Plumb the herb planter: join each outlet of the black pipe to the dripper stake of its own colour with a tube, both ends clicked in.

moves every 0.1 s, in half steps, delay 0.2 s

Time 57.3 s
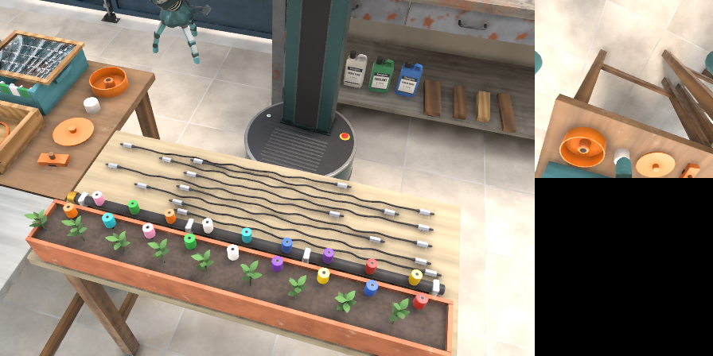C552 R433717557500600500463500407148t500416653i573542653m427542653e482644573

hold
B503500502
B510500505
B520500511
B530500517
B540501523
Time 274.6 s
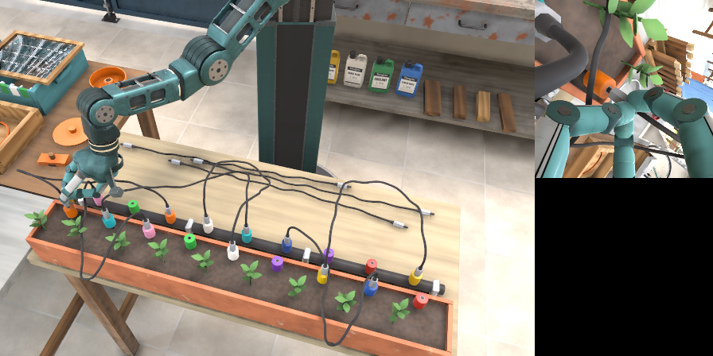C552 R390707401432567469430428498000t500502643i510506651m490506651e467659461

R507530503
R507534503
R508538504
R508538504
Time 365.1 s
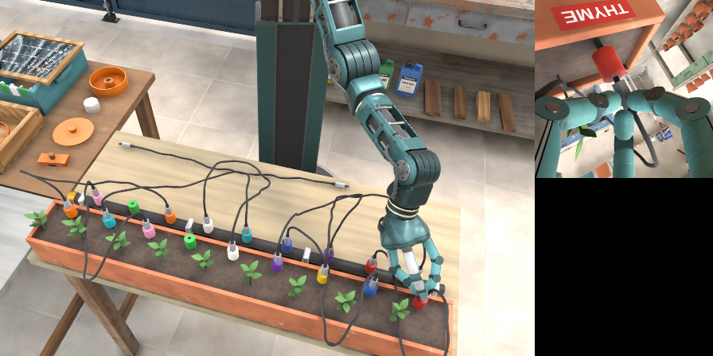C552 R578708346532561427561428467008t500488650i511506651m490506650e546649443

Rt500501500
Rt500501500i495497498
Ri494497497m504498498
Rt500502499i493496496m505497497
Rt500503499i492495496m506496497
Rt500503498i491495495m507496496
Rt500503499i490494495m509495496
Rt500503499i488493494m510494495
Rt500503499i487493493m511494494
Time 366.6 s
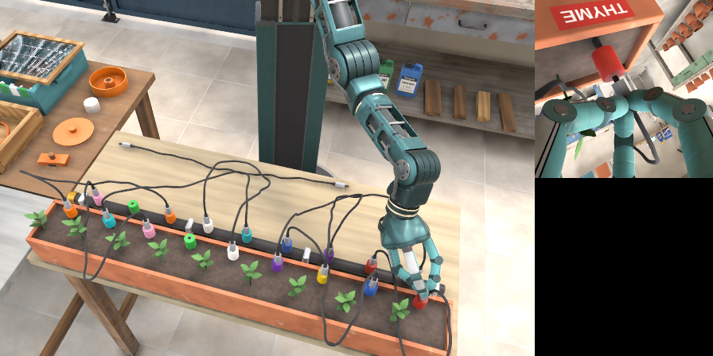C552 R578708347532561427561428467002t500495648i510506652m491505651e546649443

Rt500507496i479488486m519489487
Rt500508495i478487485m520488486
Ri477487484m521488485
Rt500509494i476486483m522487484
Ri475486482m523487483
Rt500510493i474485481m524486482
Ri474485480m525486481
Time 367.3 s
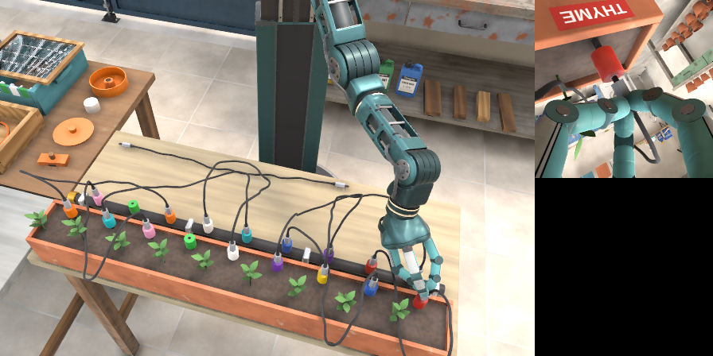C552 R578707347533561427561428467000t500497647i510506652m491505651e546649443

Rt500511493i473484479m526485480
Ri472484478
Rt500512492i471483477m527484478
Rt500513491i470483476m528484477
Ri470482475m529483476
Rt500514490i469482474m530483475
Ri468482473m531482474
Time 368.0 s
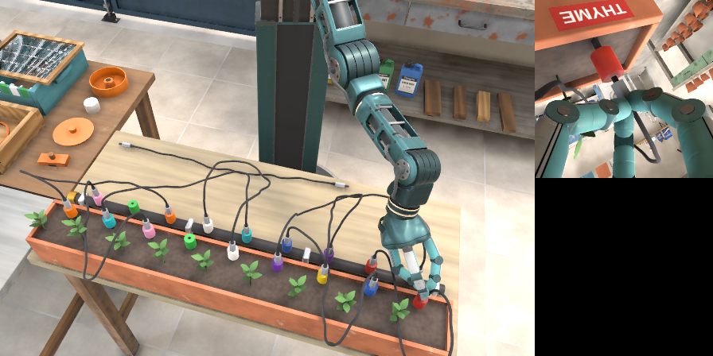C552 R578707347533561427561428467000t500499647i510506652m491505651e546649443

Rt500515489i467481472m531482473
Ri467481471m532482472
Rt500516488i466480469m533481470
R497502500
R495504504t500517487i464479467m534480468
R495508506i464479466m535480467
R494512505t500518486i463479465m535480466
R495518504i463478464m536479465
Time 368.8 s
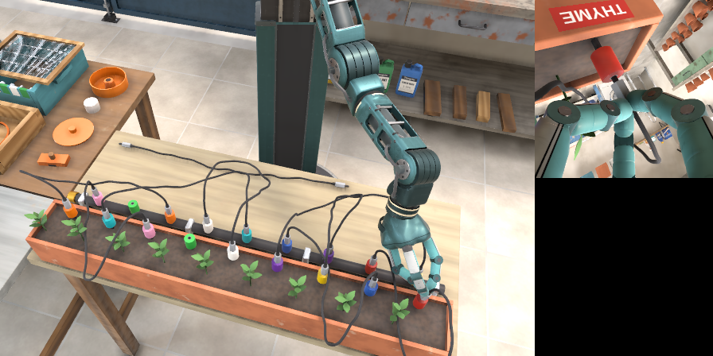C552 R578707347533560427561428468000t500499646i510506652m491505651e546650444

R494522505i462478463m537479464
R494528505t500519485i462478462m537478463
R494532505t500520484i461477460m538478461
R493536507i460477459m539478460
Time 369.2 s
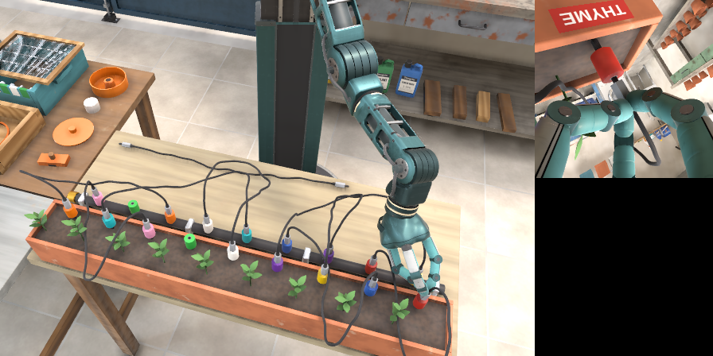C552 R578708347533559426561427469000t500500646i510506652m491505651e546650444

R491540509
R491544509t500521483i459477457m540477458
R491548509t500521482i459476455m540477456
R491552511i458476454m541476455
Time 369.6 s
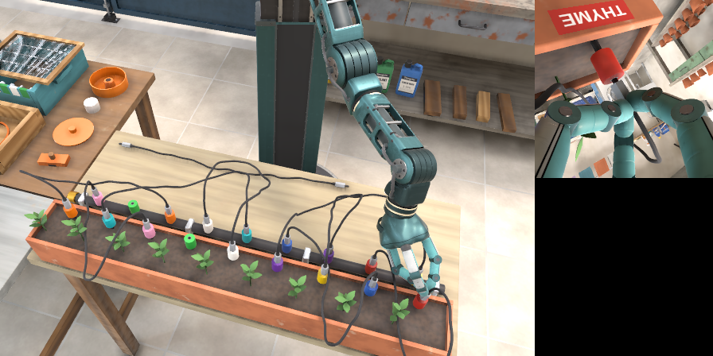C552 R578708347534557425560426470000t500500645i510506652m491505651e546650444

R489558513t500522481i458476453m542476454
hold
Rt500522481i457475451m543475452
Ri457475450m543475450
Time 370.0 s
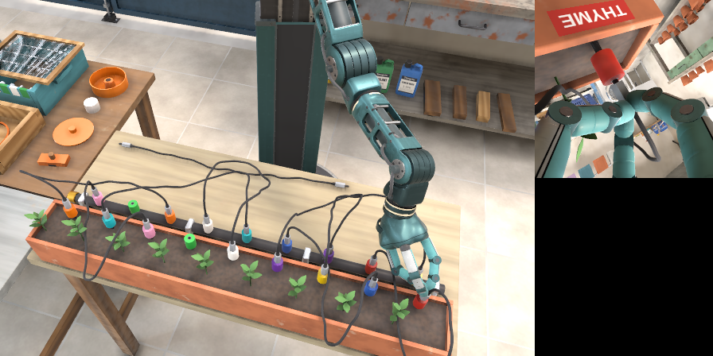C552 R578708347534556424559425471000t500502645i510506652m490506651e546650444

Rt500522480i456475449m544475449
Rt500523479i456475447m544475447
R491554514
R491548514t500524478i455474445m545474445
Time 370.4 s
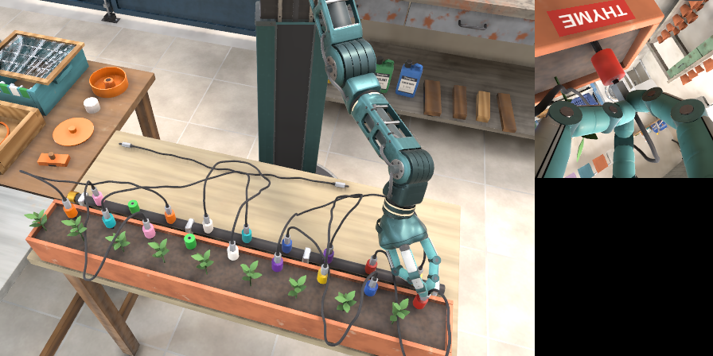C552 R578708347534555424559425472000t500502644i510506652m490506652e546651445

R489550515
R490554517
R490560517
R490564517
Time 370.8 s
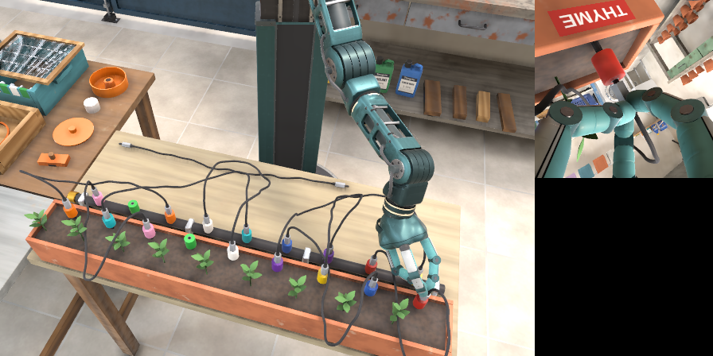C552 R578708347534556424559425472000t500503644i510506652m490506652e545652445

hold
R490564517
hold
hold
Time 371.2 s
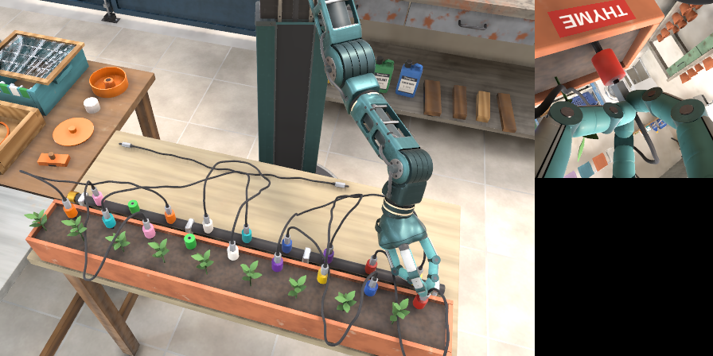C552 R578709347534554423559424472000t500503644i510506652m490506652e545651445

R494532509508500504500t500522479i456474447m544474447
R497506502503500500500t500512490i465480467m535480467
R503492493500500500500t500490503i491495492m509495492
Rt500476508i509505501m491505501
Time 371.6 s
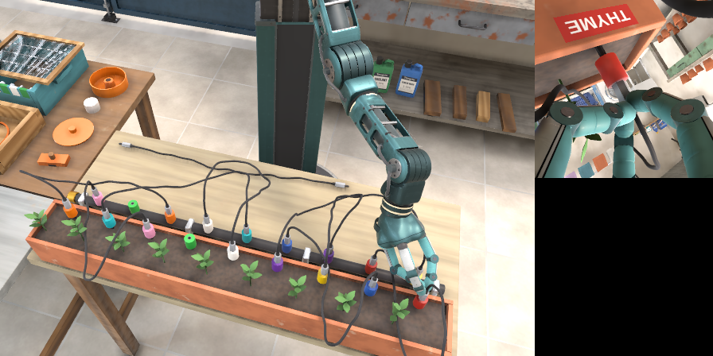C552 R577709348534555424559424472000t500503644i510506652m490506652e545653447

Rt500477508i511506501m488507501
Rt500481506i512507502m487508502
Rt500490502m493504501
Rt500494501i502501500m499501500
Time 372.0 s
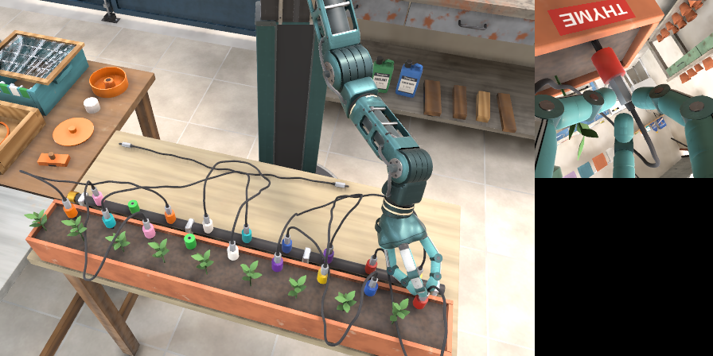C552 R577708347534555424559424472023t500480652i517510652m483510652e544654448

Ri499499500m501499500
hold
Rt500501500
hold
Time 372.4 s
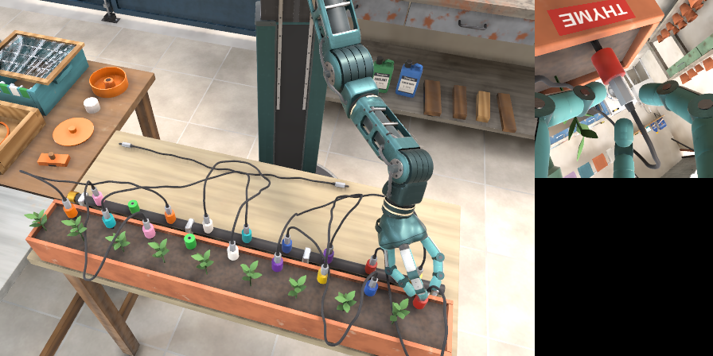C552 R578708347534555424559424472033t500473653i521512652m479512652e545654447

Rt500503499i498499500m501499500
R500500500t500506499i496498500m503498500
R500498500t500502499i499499500m501500500
R498498501i501501500
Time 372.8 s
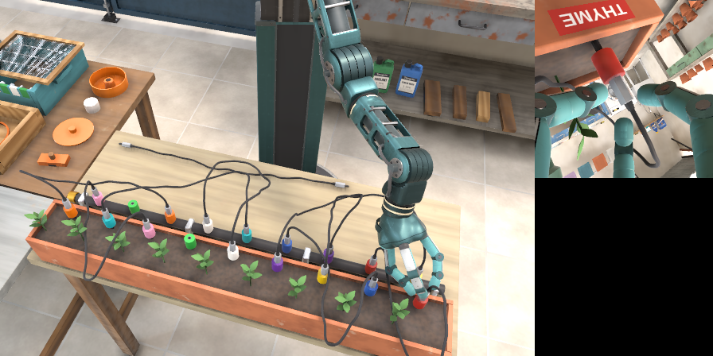C552 R578708347534555424559424472030t500475653i519511652m480511652e545654447

R496498508t500499500
R490494517
R487488529t500500501
R479484542
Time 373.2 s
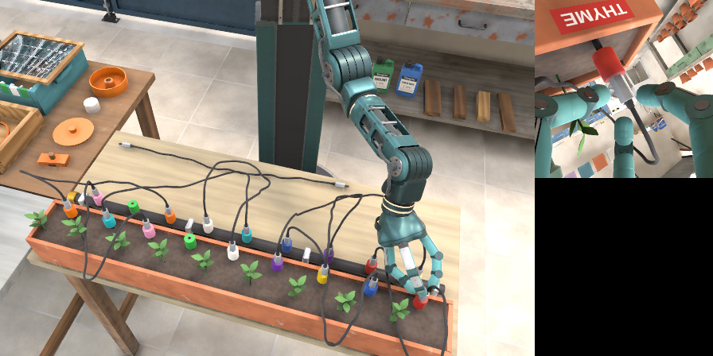C552 R577708348534555424559424472028t500477652i519511652m481511652e544655448

R476480555500500497500
R472474567505508484500t500499500
R472470577512518469500
R474470580519524454500
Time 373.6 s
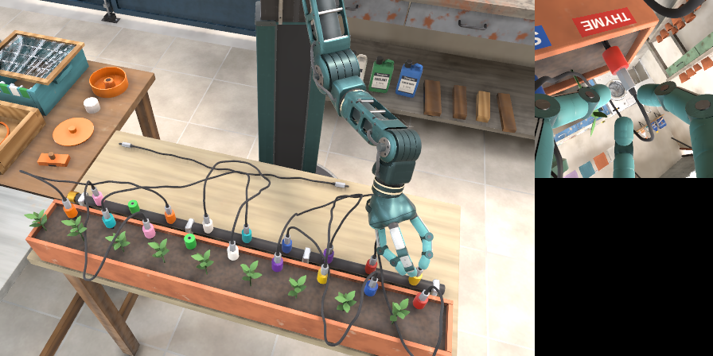C552 R573704358535555424557423471028t500478653i520511652m481511652e540664457

R479474580524526445500
R476478576528526443500
R475482578530526443500
R472486580535526443500t500501500
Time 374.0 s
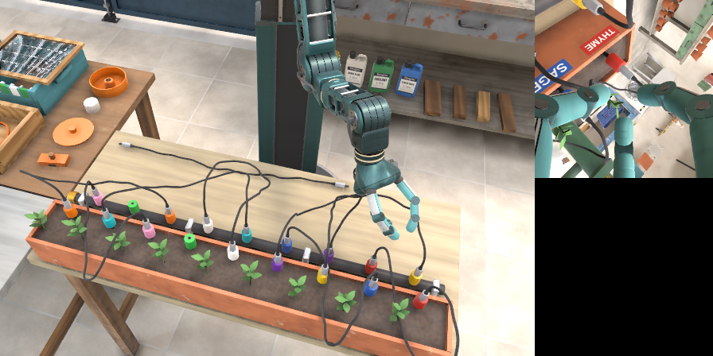C552 R568697376540553425522415452029t500477653i520511652m481511652e533673470

R467490581536526444500
R463496579540526449500
R460504578544528451500
R458514575545530453500
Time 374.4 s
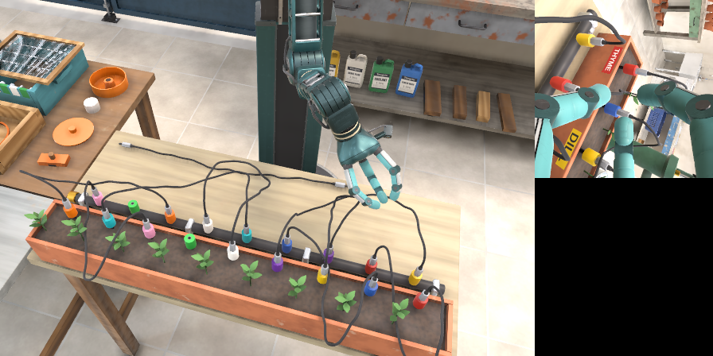C552 R562695394547553429478430433029t500477653i520511652m481511652e525678481

R457522571547530456500
R458528565548530460500
R459530559549532462500
R461534555549534465500
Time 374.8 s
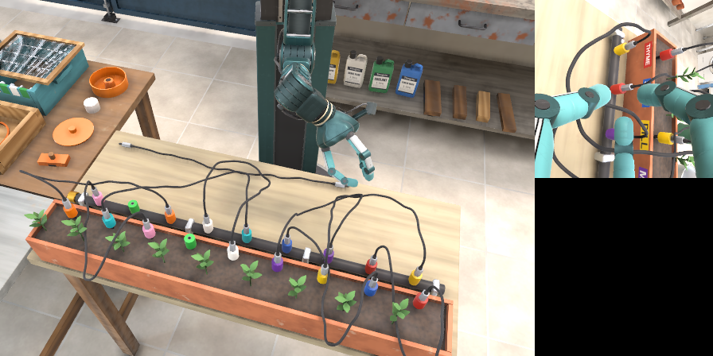C552 R553698411551558437443468424028t500478653i520511652m481511652e521681494

R461536555550536466500
R463536554550536466500
R463536551548536468500
R466538549548536468500
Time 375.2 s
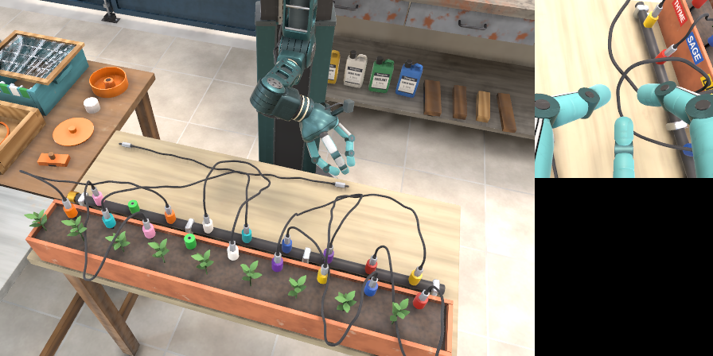C552 R545705423553565446422513439028t500478653i520511652m481511652e521682504

R468538548548536468500
R468538548549536469500
R470538547549536469500
R473540544548536468500
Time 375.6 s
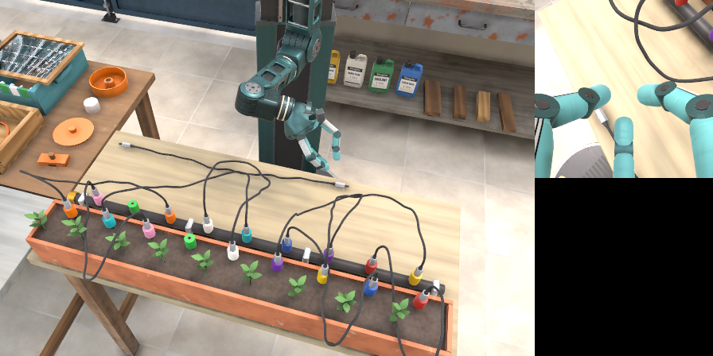C552 R538713435557569455418551473028t500478653i520511652m481511652e525681511

R477544544546534469500
R491550541542526469500
R505554534534516475500
R521548512519506486500
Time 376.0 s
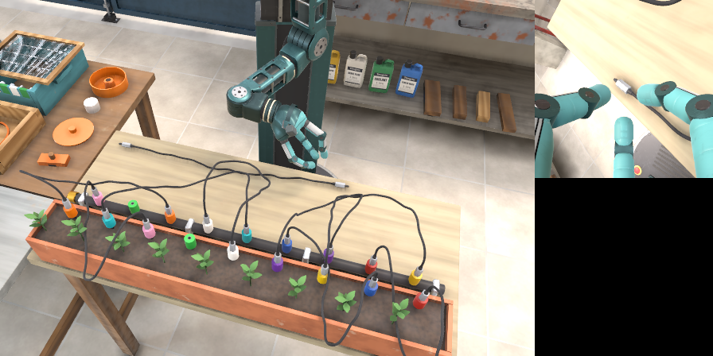C552 R533722445564567464432572515028t500478653i520511652m481511652e529681514

R531538492506502495500
R523522491
R508508497
hold
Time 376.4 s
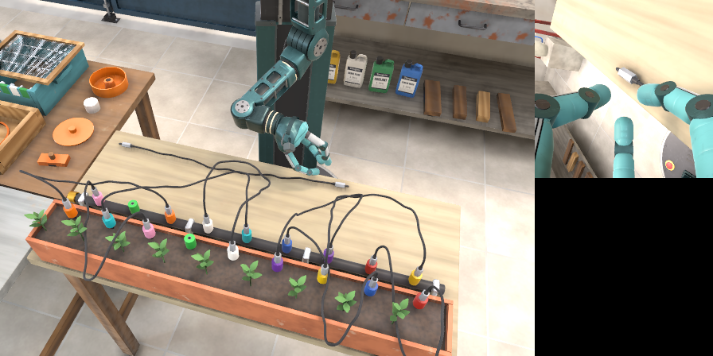C552 R538732447570564469441576527028t500478653i520511652m481511652e529681513

hold
R517520490500496500500
R536542481500492500500
R542544479
R539538482
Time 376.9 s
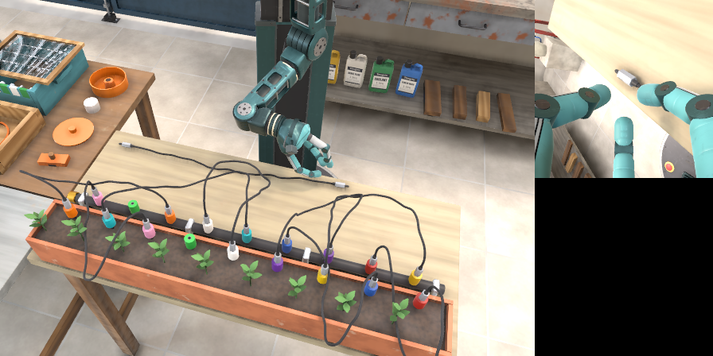C552 R539734446570565469441576526028t500478653i520511652m481511652e528681513

R528528487
R518518494
R510508497
Rt500503500i498499501m502499501
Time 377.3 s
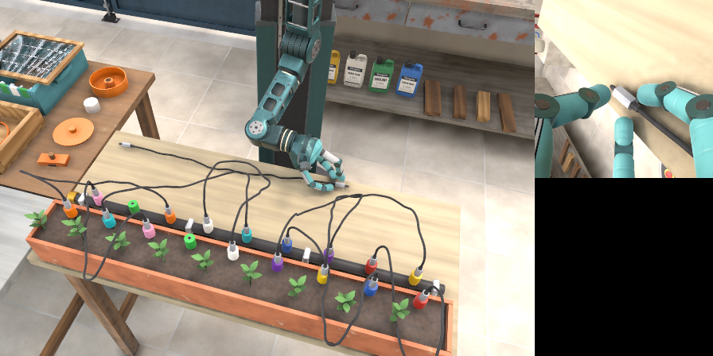C552 R547742442571565471440576525028t500478653i520511652m481511652e524682510

Rt500504499i496498499m503498499
R500504500t500513495i485491493m515492493
Rt500524487i471483480m529484480
R500502500t500525485i471483477m529483477
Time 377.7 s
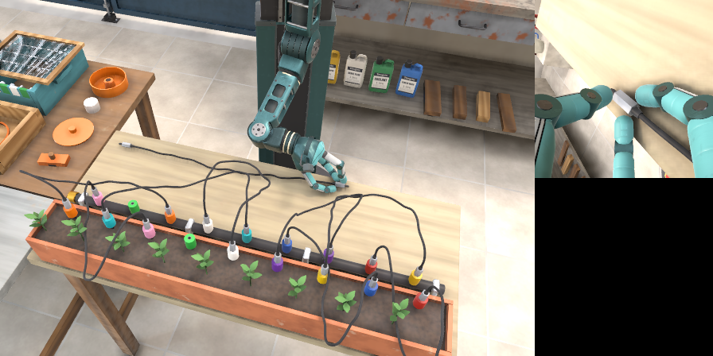C552 R549743442570565471440576525024t500480652i517510652m483510652e524682510

Rt500514491i475486480m525486481
R500502500t500509495i473484479m527485479
Ri472484478
Rt500509495i471483477m529484477
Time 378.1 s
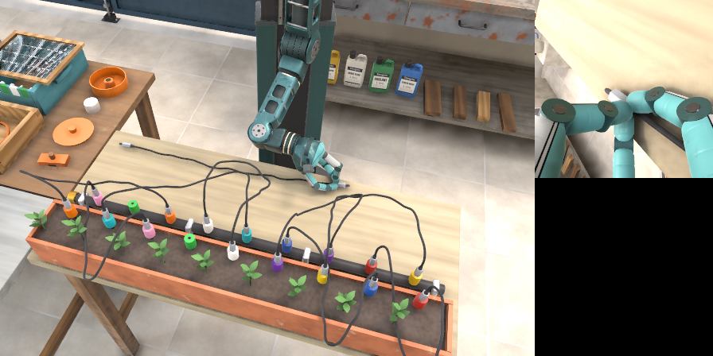C552 R549744442570565471440576525000t500500642i510506649m489506649e524682510

Rt500511493i470483474m530483475
Ri469482473m531482474
Rt500513492i468482472m532482473
Rt500513491i467481470m533481471
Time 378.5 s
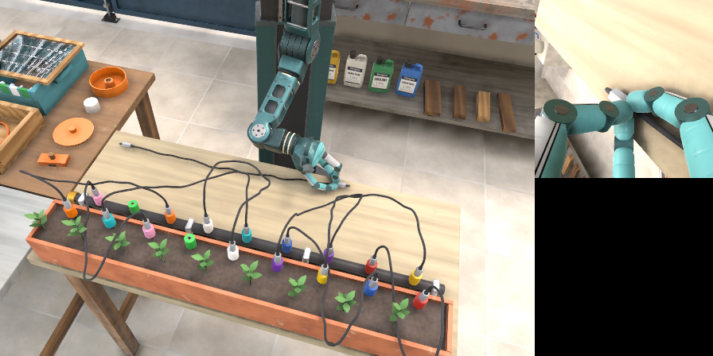C552 R549744442571565471440576525000t500500644i510506650m490506650e524682509

R502498499t500514490i466481469m534481469
R502478499t500515489i465480467m535480468
R499452498498498501500t500516488i465480466m535480466
R491426494494498505500t500516488i464479465m536479465
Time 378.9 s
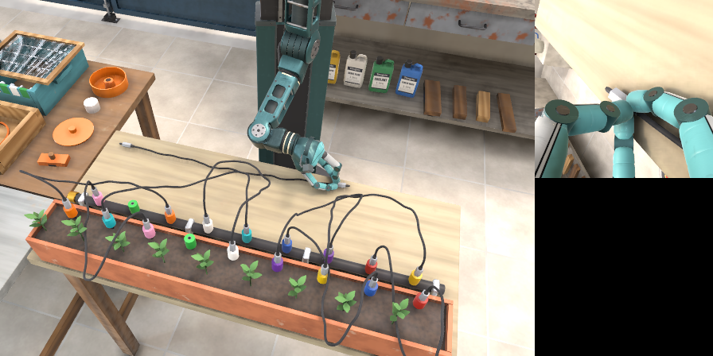C552 R549744442570565471440576525000t500500644i510506650m490506650e524682510

R477408485483500510500t500517487i463479463m537479464
R453406470465498520500i462478462m537478463
R430412455451496531500t500518486i462478460m538478461
R417422447444496538500t500519485i461478459m539478460
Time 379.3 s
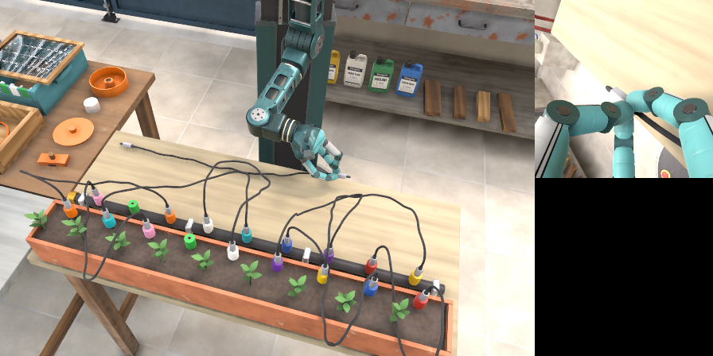C552 R546729440568566467437575520000t500501644i510506651m490506650e527681515

R414432446443496541500i460477458m539477459
R412438447446496544500t500520483i460477456m540477457
R411442449448496548500
R408446448452494552500t500521482i459476453m541476454
